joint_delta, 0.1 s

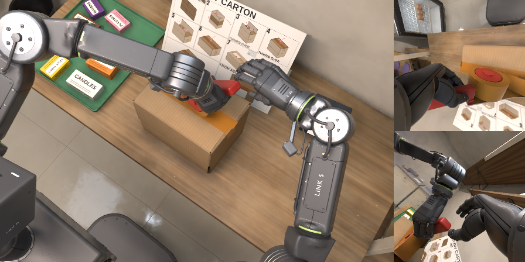R joints 82 47 -57 77 -37 68 117, 561 -137 457, 12 66 -74, -2 75 67, 38, tips 13 14 104, 18 65 105, 4 64 105, -11 65 102, -23 67 92. L joints 122 6 -110 84 -75 62 127, 550 -53 353, 66 33 -67, 26 74 62, 16, tips 13 -23 104, 16 -52 106, 3 -51 104, -10 -51 102, -23 -51 91. Torso joints 761. Base. Camera 192 -288 1182, 29 22 -93, 60 -80 0

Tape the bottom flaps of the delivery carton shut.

R500499499501499498501501t501501500i501500500m500500500r500500500l500501500 L502503499506499501502485t496471487i500514495m501510495r500503499l500500500 B500500500
